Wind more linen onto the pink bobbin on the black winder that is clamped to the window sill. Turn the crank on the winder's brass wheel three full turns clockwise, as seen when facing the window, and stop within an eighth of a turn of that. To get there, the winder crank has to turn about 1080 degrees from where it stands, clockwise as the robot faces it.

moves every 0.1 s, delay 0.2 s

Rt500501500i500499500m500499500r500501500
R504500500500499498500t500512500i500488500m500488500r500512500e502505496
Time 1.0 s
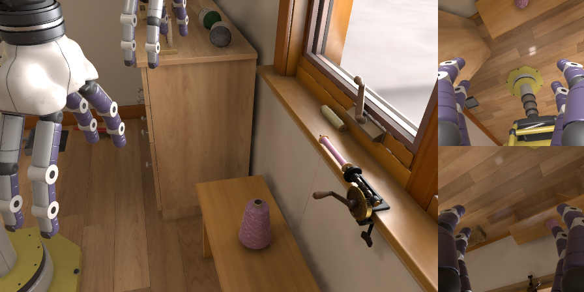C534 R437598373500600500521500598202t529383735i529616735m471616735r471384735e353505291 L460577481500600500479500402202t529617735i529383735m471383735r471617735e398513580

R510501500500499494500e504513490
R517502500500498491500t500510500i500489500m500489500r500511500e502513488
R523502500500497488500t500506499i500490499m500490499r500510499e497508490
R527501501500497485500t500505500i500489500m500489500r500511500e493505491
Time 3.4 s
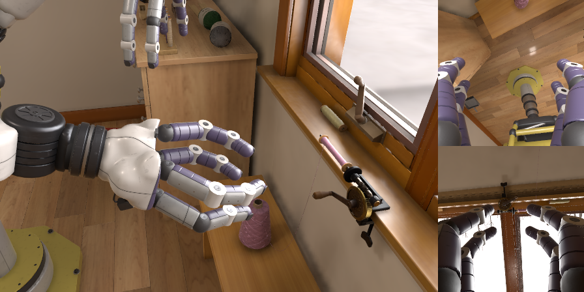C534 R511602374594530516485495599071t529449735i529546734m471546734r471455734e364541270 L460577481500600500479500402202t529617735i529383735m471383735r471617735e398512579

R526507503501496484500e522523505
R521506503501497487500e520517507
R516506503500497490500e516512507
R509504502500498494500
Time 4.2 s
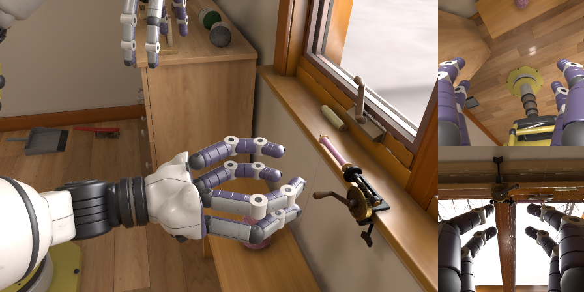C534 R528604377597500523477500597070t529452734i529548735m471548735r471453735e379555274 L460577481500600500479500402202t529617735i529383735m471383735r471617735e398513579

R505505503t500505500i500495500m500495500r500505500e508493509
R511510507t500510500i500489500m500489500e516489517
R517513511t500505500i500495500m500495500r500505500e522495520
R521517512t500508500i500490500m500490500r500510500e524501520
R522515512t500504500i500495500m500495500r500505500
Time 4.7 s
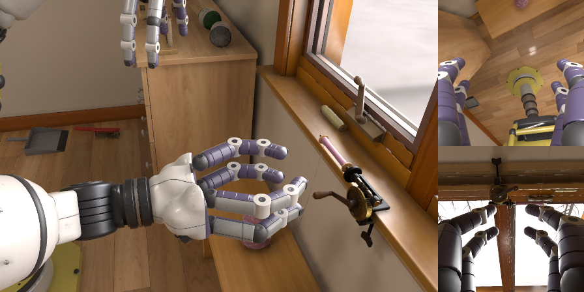C534 R530606378597500524476500597060t529457734i529543735m471543735r471457735e382553277 L460577481500600500479500402202t529617735i529383735m471383735r471617735e398513579

R522513511t500510500i500489500m500489500r500510500
R521508509t500504500i500495500m500495500r500505500
R518504507t500509500i500495500m500494500r500511500
R515502504t500504500i500494500m500494500r500505500
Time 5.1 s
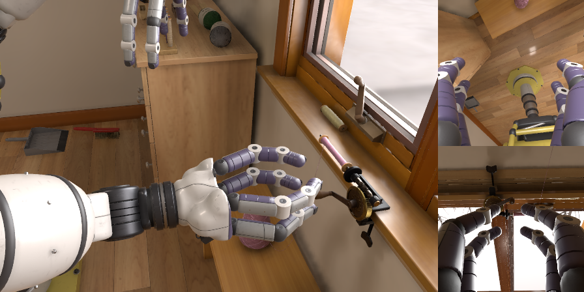C534 R540613384597500524476500597043t529466734i529534735m471534735r471464735e392555286 L460577481500600500479500402202t529617735i529383735m471383735r471617735e398513579

R511501503t500504500r500505500
R507500501t500504500i500494500m500494500r500505500
R504499501t500504500i500494500m500494500r500505500
Rt500504500i500494500m500494500r500505500
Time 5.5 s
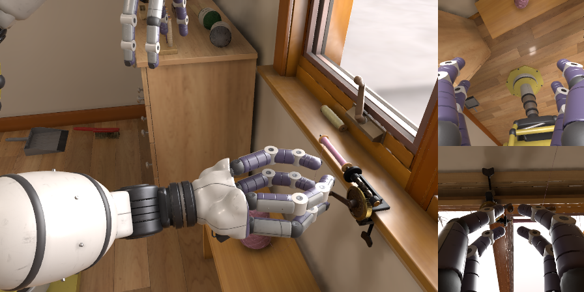C534 R547615386597500523477500597028t529473734i529526735m471526735r471473735e397556291 L460577481500600500479500402202t529617735i529383735m471383735r471617735e398513579

R500500500t500504500i500494500m500494500r500506500
Rt500504501i500494500m500494500r500505500
Rt500504501i500494500m500494500r500506500
Rt500505500i500499500m500494500r500506500
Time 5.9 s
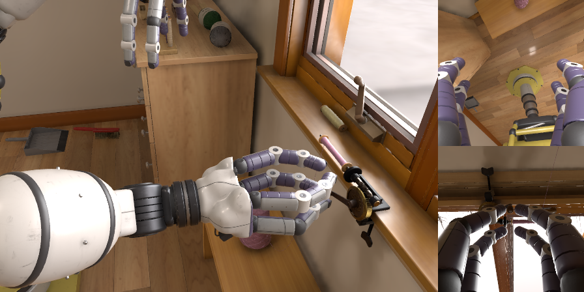C534 R548615387597500523477500597016t529478734i529520735m471520735r471479735e397556291 L460577481500600500479500402202t529617735i529383735m471383735r471617735e398513580

Rt500500499m500494499r500506499
Rm500495500r500506500
Rt500502499i500497499m500499500r500501500
Rt500511496i500486494m500489495r500511495
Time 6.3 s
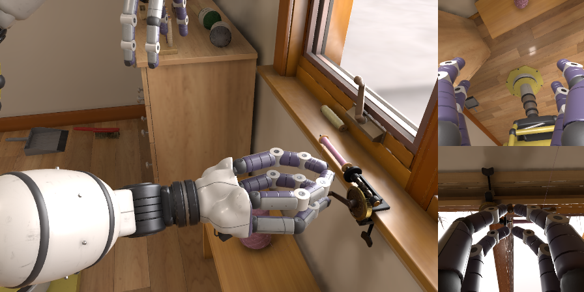C534 R548615386597500523477500597012t529481735i529518736m471512735r471486735e397555291 L460577481500600500479500402202t529617735i529383735m471383735r471617735e398513580

Rt500519493i500475489m500478489r500522489
Rt500524490i500466484m500470484r500530484
Rt500523490i500467484
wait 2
R499495502
R499489504
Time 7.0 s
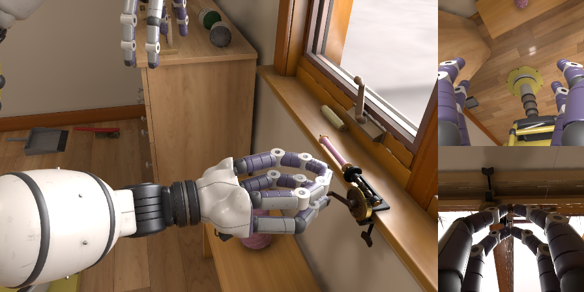C534 R548614386597500523477500597008t529483734i529516735m471509733r471490733e397555291 L460577481500600500479500402202t529617735i529383735m471383735r471617735e398513580

R499480504
R499474502
R501470496500500500500
R502468489
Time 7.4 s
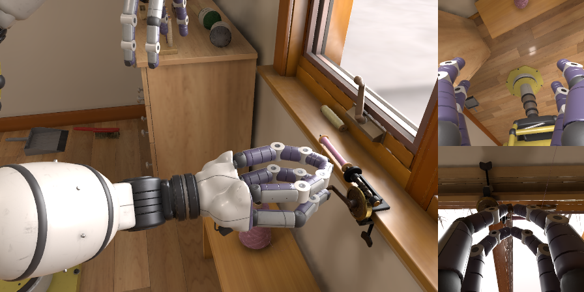C534 R547610387597500523477500597008t529483734i529516734m471509733r471490733e396553291 L460577481500600500479500402202t529617735i529383735m471383735r471617735e398513580

R504471481
R506475475
R507482468
R507490466
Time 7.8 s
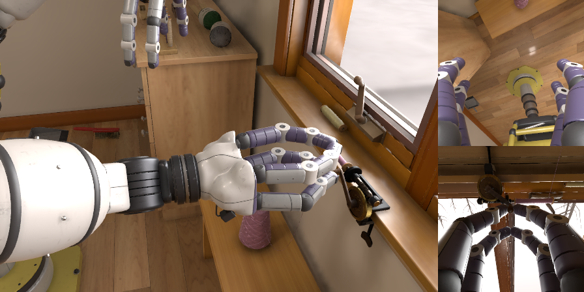C534 R548597383597500523477500597008t530483734i529516734m471509733r471490733e391546289 L460577481500600500479500402202t529617735i529383735m471383735r471617735e398513580

R507500466
R507508466
R507517469
R506525473
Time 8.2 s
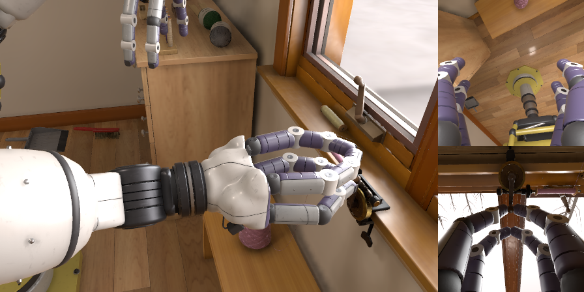C534 R552592369597501523477500597008t530483734i529516735m471509733r471490733e384547282 L460577481500600500479500402202t529617735i529383735m471383735r471617735e398513580

R504530482e503514497
R503534488e507510502
R500535498e511508506
R499537506e516502513
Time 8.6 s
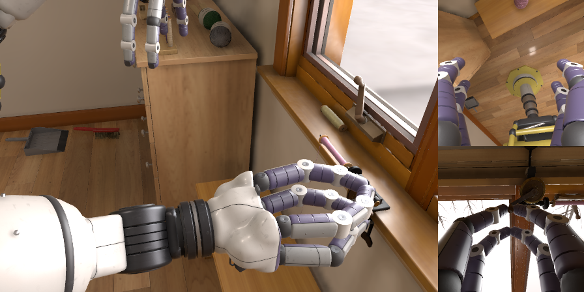C534 R555602358597500524476500597008t529483734i529516735m471509733r471490733e383555277 L460577481500600500479500402202t529617735i529383735m471383735r471617735e398513580

R497533515e518500516
R495529522
R494522529
R493516534
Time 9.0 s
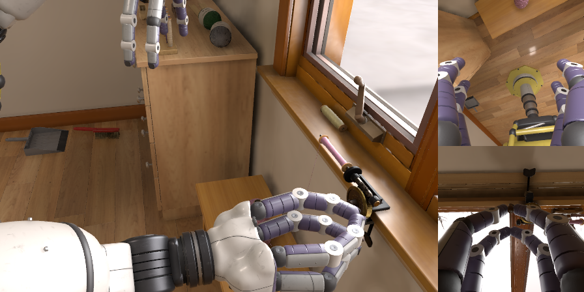C534 R554617359597499524476500597008t529483734i529516735m471509733r471490733e389558281 L460578481500600500479500402202t529617735i529383735m471383735r471617735e398513580

R492505536
R492497535
R493488535
R494480531
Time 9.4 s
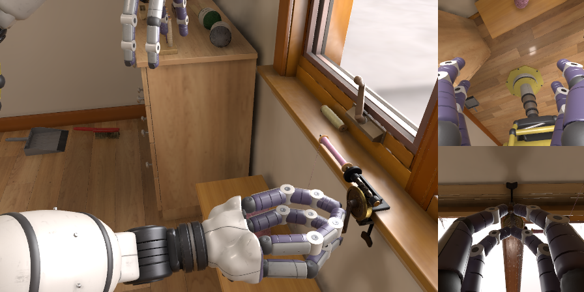C534 R551624372597499523477500597008t530483734i529516735m471509733r471490733e396559288 L460577481500600500479500402202t529617735i529383735m471383735r471617735e398513579

R495473525e499486505
R496469517
R498466509
R500464501
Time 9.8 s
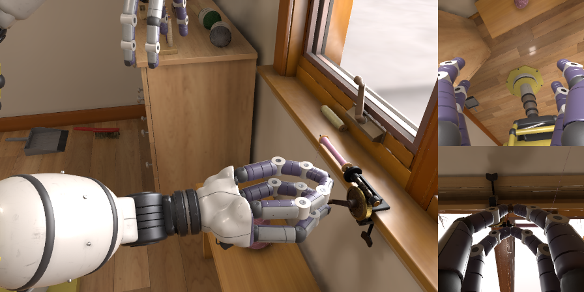C534 R548616385597500523477500597008t530483734i529516735m471509733r471490733e398553293 L460577481500600500479500402202t529617735i529383735m471383735r471617735e398513579

R502465492
R503468485
R505473477
R506480472
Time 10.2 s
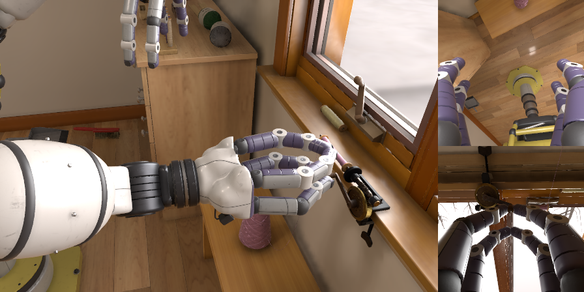C534 R548601386597500523477500597008t530483734i529516734m471509733r471490733e394545293 L460577481500600500479500402202t529617735i529383735m471383735r471617735e398513580

R507487467
R507496466
R507505466e491509487
R507513467e494511489
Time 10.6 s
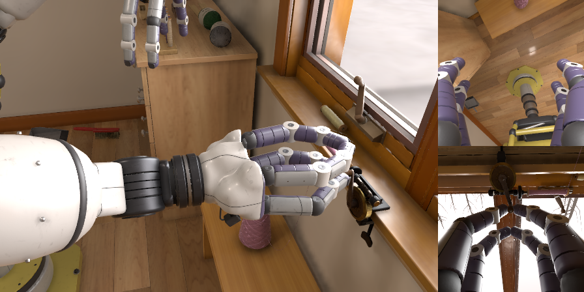C534 R551592374597500523477500597008t530483734i529516735m471509733r471490733e386543286 L460577481500600500479500402202t529617735i529383735m471383735r471617735e398513580

R506521473
R505528478
R503533485
R502535493
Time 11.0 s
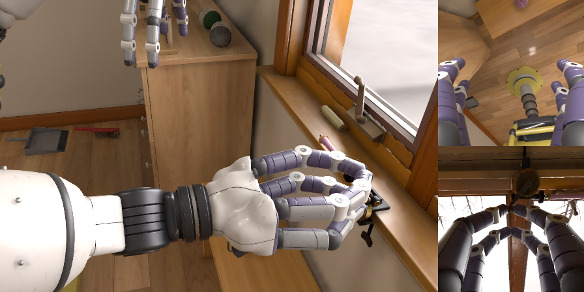C534 R554597361597500524476500597008t529483734i529516735m471509733r471490733e383548280 L460577481500600500479500402202t529617735i529383735m471383735r471617735e398513580

R500536502
R498535511
R496530519
R494526526
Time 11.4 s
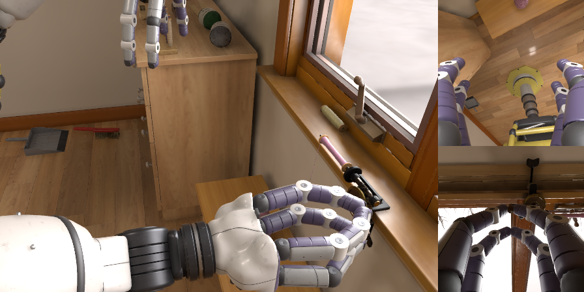C534 R555612357597500524476500597008t529483734i529516735m471509733r471490733e386558279 L460577481500600500479500402202t529617735i529383735m471383735r471617735e398513580

R493517531
R493510535
R493500535
R492492536
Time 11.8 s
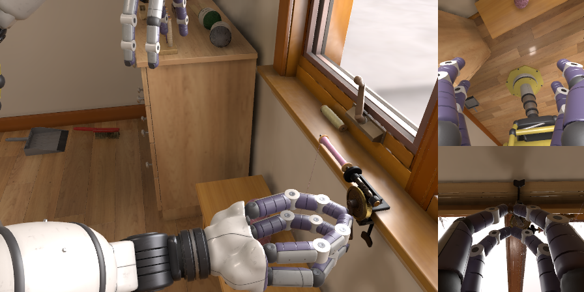C534 R552623367597499523477500597008t530483734i529516734m471509733r471490733e392562284 L460577481500600500479500402202t529617735i529383735m471383735r471617735e398513580

R493484532
R494477528
R496471520
R497467513
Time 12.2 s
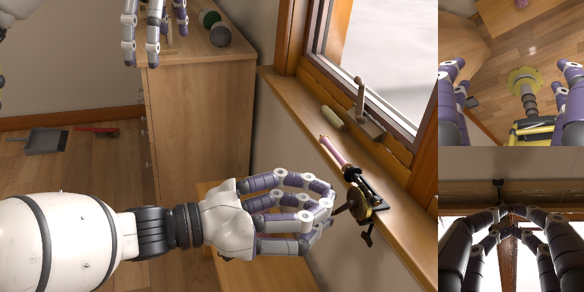C534 R549621382597499523477500597008t530483734i529516735m471509733r471490733e397558290 L460577481500600500479500402202t529617735i529383735m471383735r471617735e398513579

R499465504
R501464497500499500500
R503466488
R504470481
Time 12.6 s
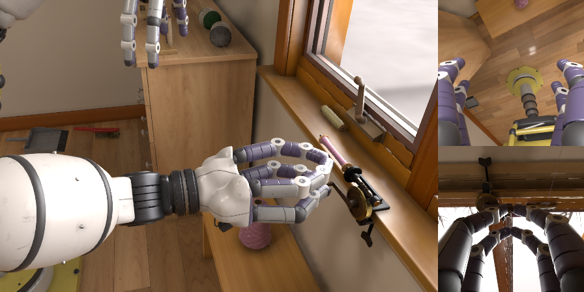C534 R547607388597500523477500597008t530483734i529516734m471509733r471490733e396549293 L460577481500600500479500402202t529617735i529383735m471383735r471617735e398513580

R505477474e483492487
R507483469
R507491466
R508500465
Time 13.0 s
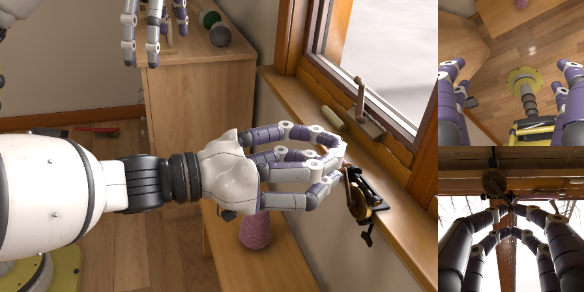C534 R549595381597500523477500597008t530483734i529516735m471509733r471490733e389543288 L460578481500600500479500402202t529617735i529383735m471383735r471617735e398513580

R508509466
R507517469
R506525475
R504531481
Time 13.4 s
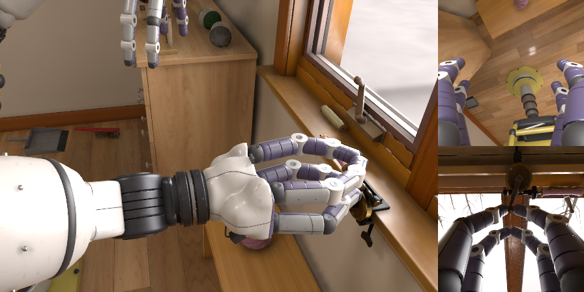C534 R553594365597500524476500597008t530483734i529516735m471509733r471490733e383547281 L460577481500600500479500402202t529617735i529383735m471383735r471617735e398513580

R502535490e508512502
R500536498e512506508
R499534508
R497534515
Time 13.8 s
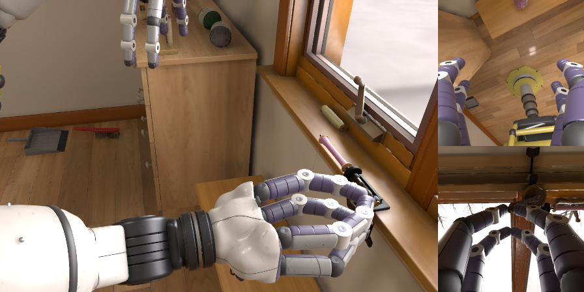C534 R555606357597500524476500597008t529483734i529516734m471509733r471490733e384556278 L460577481500600500479500402202t529617735i529383735m471383735r471617735e398513580

R495529523
R494522529
R493513533
R492506536
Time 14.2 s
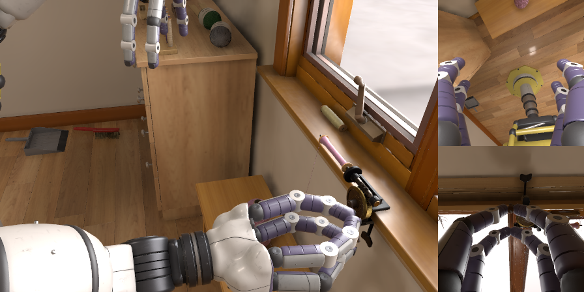C534 R554620362597499524476500597008t529483734i529516734m471509733r471490733e390561282 L460577481500600500479500402202t529617735i529383735m471383735r471617735e398513580

R492496535
R493488533
R494482528
R496480521
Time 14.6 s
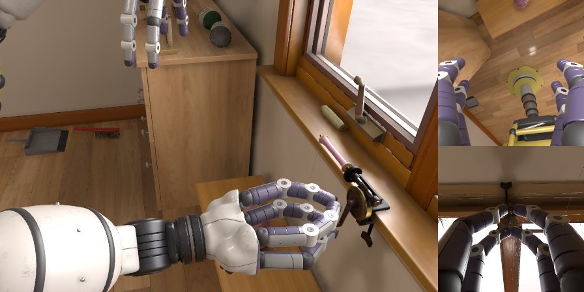C534 R550624376597499523477500597008t530483734i529516735m471509733r471490733e396560289 L460577481500600500479500402202t529617735i529383735m471383735r471617735e398513579

R497483513
R498488507
R499494503
hold
